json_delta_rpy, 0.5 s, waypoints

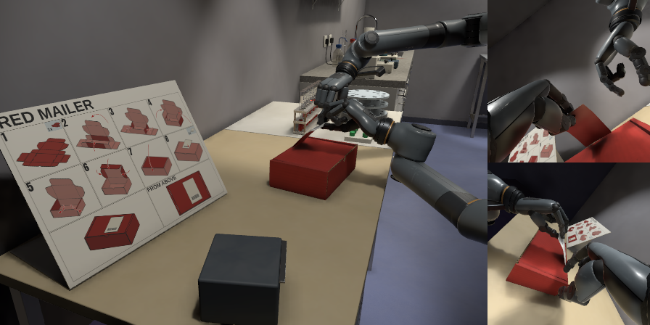R 565 -124 133, 6 25 -97, 23 94 26, 16, tips 17 23 124, 26 69 125, 6 44 75, -13 41 67. L 526 10 150, 90 5 -43, -43 -1 -90, 0, tips 17 -40 123, 24 -52 124, 6 -53 124, -14 -43 56. Base. Camera 186 910 404, 51 -78 -36, -84 -55 -1

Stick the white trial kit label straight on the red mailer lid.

{"right": {"position": {"x": -0.3, "y": 0.2, "z": 0.2}, "thumb": {"thumb_x": -0.1, "thumb_y": -0.1, "thumb_z": 0.1}, "index": {"index_x": -0.1, "index_y": 0.2, "index_z": 0.0}, "middle": {"middle_x": 0.0, "middle_y": 0.0, "middle_z": 0.3}, "ring": {"ring_x": 0.1, "ring_y": 0.3, "ring_z": 0.0}}, "left": {"position": {"x": -10.1, "y": -1.4, "z": 0.7}, "rotation": {"roll": -0.1, "pitch": 0.2, "yaw": 0.9}, "thumb": {"thumb_x": 1.1, "thumb_y": -10.8, "thumb_z": -3.9}, "index": {"index_x": -1.0, "index_y": 8.6, "index_z": -3.6}, "middle": {"middle_x": 0.0, "middle_y": 5.3, "middle_z": -2.5}, "ring": {"ring_x": 0.1, "ring_y": 0.0, "ring_z": -0.1}}, "base": {"forward": 0.1, "left": 0.0, "turn_left": 0.0}}
